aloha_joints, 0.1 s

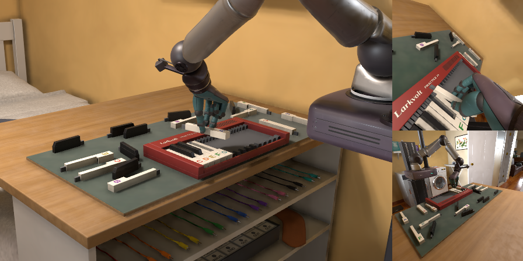R joints -73 61 -54 102 16 51 102, 458 136 93, 0 1 -100, 14 -99 0, 7, tips 15 35 125, 24 57 126, 6 58 125, -10 43 56, -22 42 51. Torso joints 727. Base. Camera -356 1037 496, 65 -69 -32, -72 -69 3
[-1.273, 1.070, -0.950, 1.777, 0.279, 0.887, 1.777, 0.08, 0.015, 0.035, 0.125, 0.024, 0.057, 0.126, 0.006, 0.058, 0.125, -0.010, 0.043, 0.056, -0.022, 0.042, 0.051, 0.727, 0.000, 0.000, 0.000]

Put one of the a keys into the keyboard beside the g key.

[-1.261, 1.089, -0.948, 1.820, 0.318, 0.915, 1.839, 0.00, 0.017, 0.051, 0.120, 0.023, 0.049, 0.124, 0.006, 0.052, 0.123, -0.010, 0.043, 0.056, -0.021, 0.041, 0.051, 0.727, 0.000, 0.000, 0.000]
